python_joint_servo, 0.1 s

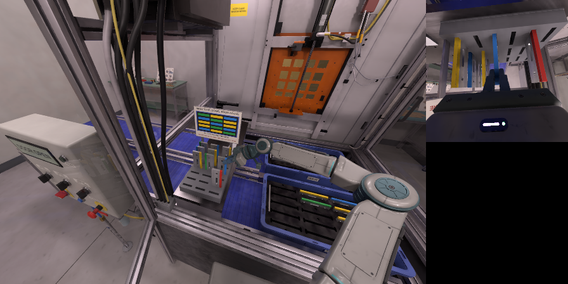R joints 40 69 88 105 -40 39 -40, 556 263 1098, 5 77 -64, -100 6 0, 9. Torso joints 586. Base. Head 16 35. Camera 8 174 1615, 78 23 -58, 28 -96 0
arm.servo_j([0.706, 1.198, 1.531, 1.830, -0.700, 0.680, -0.697])
arm.gripper.move(0.009)
torso.move(0.586)
base.move(0.000, 0.000, 0.000)
head.move(0.280, 0.619)

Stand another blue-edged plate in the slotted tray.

arm.servo_j([0.710, 1.184, 1.551, 1.821, -0.685, 0.698, -0.694])
arm.gripper.move(0.000)
head.move(0.279, 0.619)
